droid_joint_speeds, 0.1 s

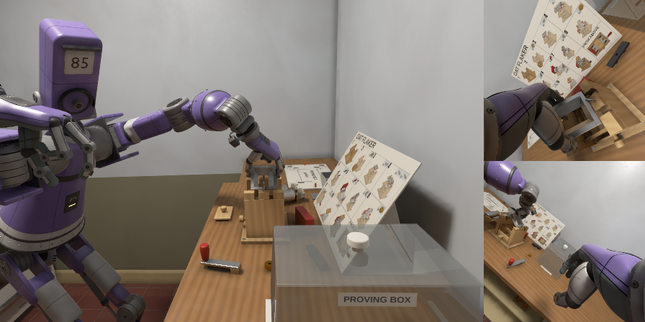R joints 117 76 -43 102 97 -84 3, 489 -340 318, 19 9 -98, 89 41 21, 38, tips 15 20 124, 24 73 125, 6 73 125, -10 41 66. L joints 138 4 -109 43 78 -95 47, 664 139 180, -31 34 -89, -90 -41 16, 59, tips 16 -10 124, 24 -86 125, 6 -82 125, -10 -43 56. Torso joints 370. Base. Camera 902 -658 437, -34 91 -25, 94 34 -6

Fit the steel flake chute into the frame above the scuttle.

[0.00, 0.00, 0.00, 0.01, 0.00, 0.00, 0.01, 0.60, 0.000, 0.000, 0.000, 0.000, 0.000, 0.000, 0.000, 0.000, 0.000, 0.000, 0.000, 0.000, -0.10, 0.13, 0.00, 0.27, -0.07, 0.06, 0.20, 0.53, 0.000, 0.000, 0.000, 0.000, 0.000, 0.000, 0.000, 0.000, 0.000, 0.000, 0.000, 0.000, 0.000, 0.000, 0.000, 0.00]
